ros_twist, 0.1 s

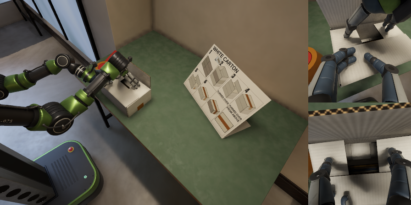R 677 -48 115, 35 1 -94, 11 -99 3, 126, tips 0 -76 145, 12 74 147, -12 75 146. L 583 4 126, 77 -21 -61, -27 -96 -1, 18, tips 0 19 145, 12 -18 147, -12 -14 145. Base. Camera 358 -688 855, 36 46 -81, 78 -62 0

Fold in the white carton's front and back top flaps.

right_twist: {linear: {x: -0.001, y: 0.001, z: 0.102}, angular: {x: 0.00, y: 0.00, z: 0.00}}
right_gripper: {position: 0.120}
right_thumb: {thumb_x: 0.000, thumb_y: 0.055, thumb_z: 0.002}
right_index: {index_x: 0.000, index_y: -0.054, index_z: 0.000}
right_middle: {middle_x: 0.000, middle_y: -0.041, middle_z: -0.004}
left_twist: {linear: {x: 0.000, y: 0.000, z: 0.000}, angular: {x: 0.00, y: 0.00, z: 0.00}}
left_gripper: {position: 0.024}
left_thumb: {thumb_x: 0.000, thumb_y: 0.000, thumb_z: 0.000}
left_index: {index_x: 0.000, index_y: 0.000, index_z: 0.000}
left_middle: {middle_x: 0.000, middle_y: 0.000, middle_z: 0.000}
cmd_vel: {linear: {x: 0.000, y: 0.000}, angular: {z: 0.00}}
